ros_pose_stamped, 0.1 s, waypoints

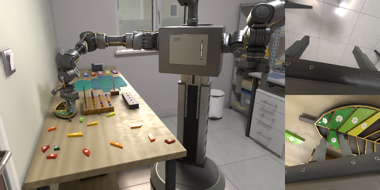R 480 -589 33, 0 0 -100, -14 -99 0, 32. L 384 330 237, 0 0 -100, -66 75 0, 110. Base. Camera 1340 286 515, -85 -41 -33, -42 91 -3
right_pose: {position: {x: 0.4805, y: -0.5891, z: 0.0332}, orientation: {x: 0.998, y: -0.070, z: 0.001, w: 0.000}}
right_gripper: {position: 0.0318}
left_pose: {position: {x: 0.3839, y: 0.3300, z: 0.2373}, orientation: {x: -0.351, y: 0.936, z: -0.001, w: 0.000}}
left_gripper: {position: 0.1100}
base: {forward: 0.0000, left: 0.0000, turn_left: 0.000}

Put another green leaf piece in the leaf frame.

right_pose: {position: {x: 0.4784, y: -0.5846, z: 0.0432}, orientation: {x: 0.998, y: -0.070, z: 0.001, w: 0.001}}
right_gripper: {position: 0.0327}
left_pose: {position: {x: 0.3840, y: 0.3299, z: 0.2364}, orientation: {x: -0.350, y: 0.937, z: -0.002, w: -0.002}}
